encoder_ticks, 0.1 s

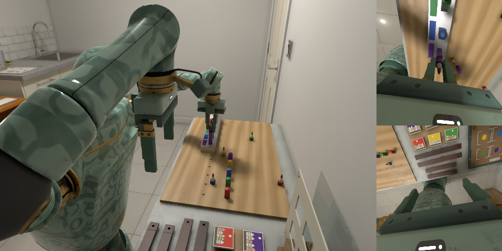R joints 157 40 -87 107 -96 140 -157, 377 -164 341, 0 0 -100, 0 -100 0, 110. L joints 118 82 -82 122 150 -133 -6, 423 385 129, 0 0 -100, 99 -12 0, 18. Torso joints 163. Base. Camera 512 -562 590, -18 88 -43, 98 19 -1
3830,2498,1056,3261,958,3642,257,110,3393,2985,1120,3439,3757,538,1976,18,163,0,0,2048

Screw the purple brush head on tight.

3829,2499,1056,3262,958,3641,257,110,3375,2986,1140,3440,3753,540,1654,11,164,0,0,2048
